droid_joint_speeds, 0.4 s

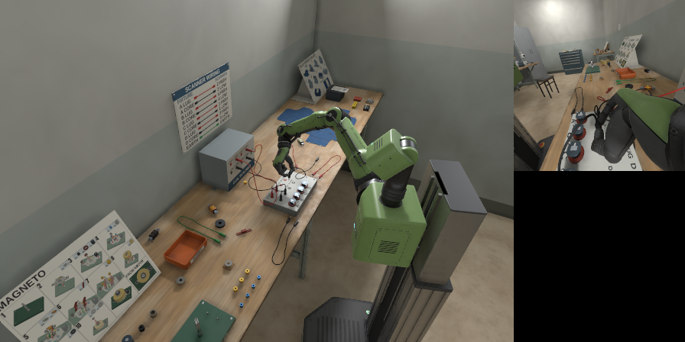R joints -44 118 71 85 104, 388 -403 109, -49 43 -76, 62 78 4, 1, tips 17 34 107, 19 56 108, 7 45 63, -10 43 55. Torso joints 568. Base. Camera 323 805 1059, 14 -78 -61, -99 -17 -1

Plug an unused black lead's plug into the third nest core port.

[0.01, -0.16, 0.10, -0.21, 0.19, 1.00, 0.000, 0.000, 0.000, 0.000, 0.000, 0.000, 0.000, 0.000, 0.000, 0.000, 0.000, 0.000, 0.000, 0.000, 0.000, 0.000]
